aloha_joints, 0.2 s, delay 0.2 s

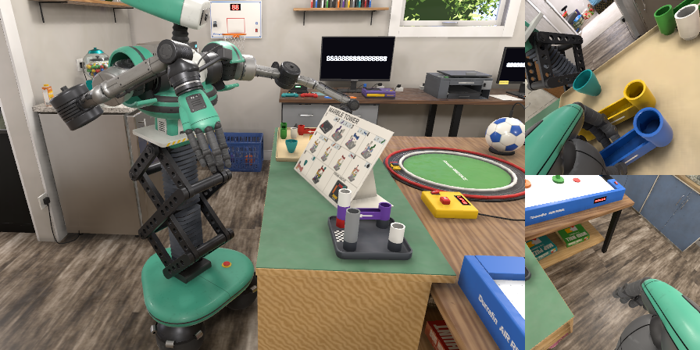R joints 78 63 -48 92 -110 91 -123, 560 -349 1074, -8 33 -94, 85 -47 -24, 96, tips 15 -12 123, 21 106 124, 4 106 125, -13 107 122, -28 104 102. L joints 78 66 -106 37 118 -101 -172, 325 608 796, 0 1 -100, 74 67 0, 20, tips 15 -29 124, 23 -64 125, 6 -64 125, -10 -41 64, -21 -40 57. Torso joints 256. Base. Camera 1128 -899 1338, -57 72 -38, 78 62 0
[1.357, 1.155, -1.847, 0.643, 2.061, -1.767, -3.002, 0.21, 0.015, -0.029, 0.124, 0.023, -0.064, 0.125, 0.006, -0.064, 0.125, -0.010, -0.041, 0.064, -0.021, -0.040, 0.057, 1.355, 1.098, -0.840, 1.602, -1.919, 1.582, -2.147, 1.00, 0.015, -0.012, 0.123, 0.021, 0.106, 0.124, 0.004, 0.106, 0.125, -0.013, 0.107, 0.122, -0.028, 0.104, 0.102, 0.256, 0.000, 0.000, 0.000]

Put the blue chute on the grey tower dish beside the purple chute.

[1.404, 1.202, -1.837, 0.715, 2.032, -1.790, -2.962, 0.06, 0.018, -0.060, 0.111, 0.021, -0.047, 0.119, 0.005, -0.048, 0.118, -0.010, -0.041, 0.060, -0.021, -0.040, 0.054, 1.354, 1.100, -0.839, 1.604, -1.918, 1.581, -2.146, 1.00, 0.015, -0.012, 0.123, 0.021, 0.106, 0.124, 0.004, 0.106, 0.125, -0.013, 0.107, 0.122, -0.028, 0.104, 0.102, 0.256, 0.000, 0.000, 0.000]
